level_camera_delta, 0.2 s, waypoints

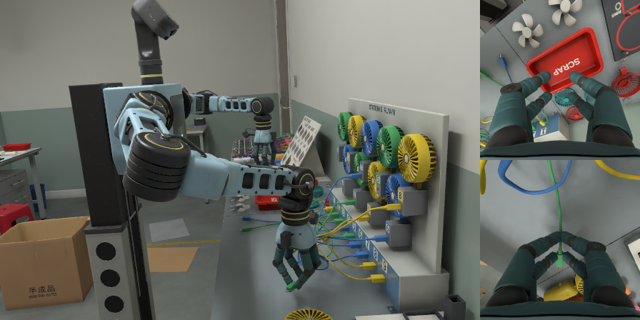R 99 437 738, 1 100 0, 79 -1 -62, 0, tips 19 -3 131, 19 6 131, -19 10 131, -19 -11 131. L 77 324 1382, 0 100 0, 48 0 87, 26, tips 18 21 131, 19 -21 131, -19 -21 131, -19 21 131. Base. Camera 1288, -1 22 98, 100 7 0

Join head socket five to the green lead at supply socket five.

R480450500500466501500t500533474i500455456m500455459r500545460 L500500500500499500501t500500500i500499500m500500500r500500500 B500501500
